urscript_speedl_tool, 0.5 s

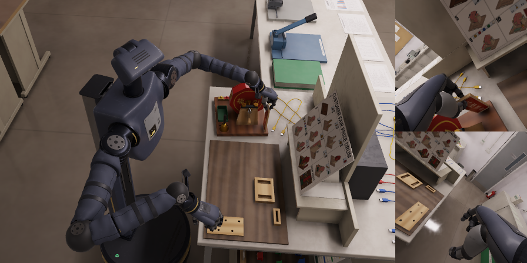R 59 1211 701, 0 100 0, 100 0 -7, 46, tips 15 5 125, 15 88 125, 6 44 74, -10 40 66, -21 39 59. L 393 1356 1461, 3 100 1, -100 3 -7, 0, tips 15 -39 124, 16 -55 125, 6 -45 63, -10 -43 56, -22 -42 51. Base. Camera 1535, 1 73 69, 100 -2 0

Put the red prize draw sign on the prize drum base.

speedl(in_tool([0.000, 0.000, 0.000, 0.00, 0.00, 0.00]), a=5) # right
rq_move(132) # right
set_thumb([0.000, 0.000, 0.000]) # right
set_index([0.000, 0.000, 0.000]) # right
set_middle([0.000, 0.000, 0.000]) # right
set_ring([0.000, 0.000, 0.000]) # right
set_little([0.000, 0.000, 0.000]) # right
speedl(in_tool([-0.001, -0.001, 0.005, 0.00, 0.00, 0.00]), a=5) # left
rq_move(255) # left
set_thumb([-0.005, 0.042, 0.022]) # left
set_index([-0.009, -0.041, 0.026]) # left
set_middle([0.000, 0.000, 0.000]) # left
set_ring([0.000, 0.000, 0.000]) # left
set_little([0.000, 0.000, 0.000]) # left
set_base([0.000, 0.000, 0.000])
